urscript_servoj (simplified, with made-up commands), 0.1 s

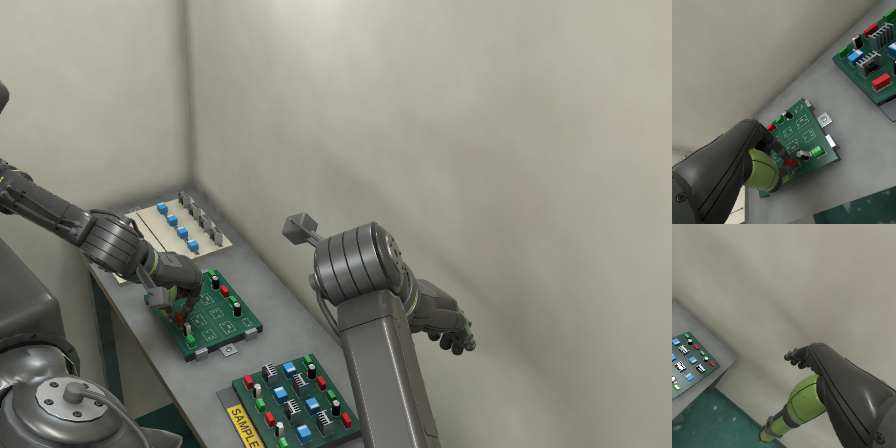R joints 65 66 -38 131 -111 98 -127, 411 -269 309, 0 0 -100, 100 0 0, 96, tips 15 -12 123, 21 106 124, 4 106 125, -13 107 122, -28 104 102. L joints 50 53 -81 126 20 -79 72, 408 196 42, 0 14 -99, -100 6 1, 0, tips 15 -37 124, 16 -56 125, 7 -45 63, -10 -42 56, -22 -42 51. Torso joints 450. Base. Camera -88 -646 940, 57 57 -59, 73 -68 6
right: servoj([1.1377, 1.1589, -0.6675, 2.2905, -1.9318, 1.7057, -2.2180])
right: rq_move(0)
right: set_thumb([0.015, -0.012, 0.123])
right: set_index([0.021, 0.106, 0.124])
right: set_middle([0.004, 0.106, 0.125])
right: set_ring([-0.013, 0.107, 0.122])
right: set_little([-0.028, 0.104, 0.102])
left: servoj([0.8692, 0.9337, -1.4177, 2.1964, 0.3437, -1.3787, 1.2509])
left: rq_move(255)
left: set_thumb([0.015, -0.037, 0.124])
left: set_index([0.016, -0.056, 0.125])
left: set_middle([0.007, -0.045, 0.063])
left: set_ring([-0.010, -0.042, 0.056])
left: set_little([-0.022, -0.042, 0.051])
set_torso([0.450])
set_base([0.000, 0.000, 0.0000])

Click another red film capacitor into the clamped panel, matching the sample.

left: servoj([0.8632, 0.9352, -1.4208, 2.1992, 0.3263, -1.3778, 1.2567])
left: set_thumb([0.016, -0.046, 0.121])
left: set_index([0.018, -0.046, 0.122])
left: set_little([-0.021, -0.042, 0.051])
set_base([0.000, 0.000, -0.0004])
